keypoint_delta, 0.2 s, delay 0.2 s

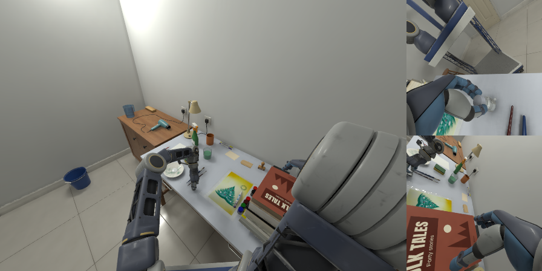R 360 449 363, 0 100 0, -5 0 100, 81, tips 13 -10 103, 18 89 104, 3 90 105, -11 90 102. L -64 744 546, 0 100 0, -22 0 98, 19, tips 13 -22 104, 20 -52 105, 5 -55 105, -9 -35 48. Camera 795, 0 56 83, 100 0 0

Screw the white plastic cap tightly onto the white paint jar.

R500500500 L499500499504500488498500517t501488497i499505499m500505498r500500500
